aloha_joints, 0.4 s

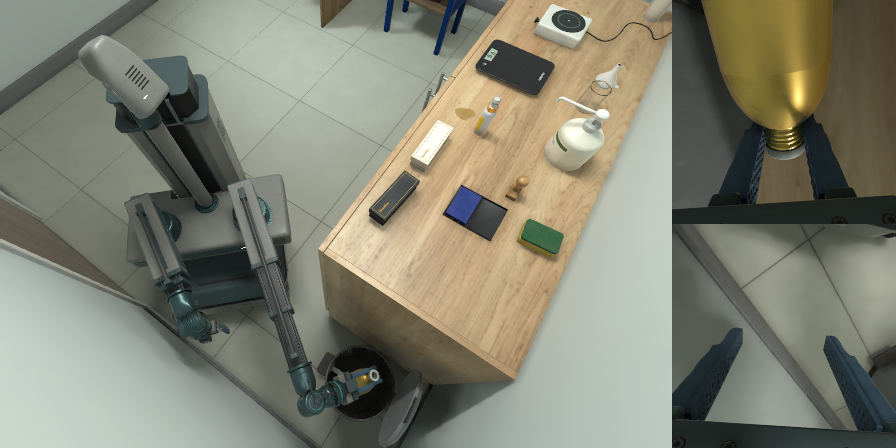R joints -20 7 7 0 -90 14, 439 -25 376, 0 0 -100, -10 99 0, 80. L joints 11 140 140 -62 -90 91, 676 508 500, -18 86 -48, -98 -21 0, 30. Torso joints 125. Camera 697 377 1745, -41 7 -91, 18 98 0
[0.196, 0.140, 0.140, -1.075, -1.579, 1.581, 0.37, -0.355, 0.007, 0.007, 0.002, -1.570, 0.251, 1.00, 0.125]

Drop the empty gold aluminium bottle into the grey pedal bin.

[0.196, 0.140, 0.140, -1.077, -1.578, 1.581, 0.33, -0.354, 0.007, 0.007, 0.002, -1.570, 0.250, 1.00, 0.116]
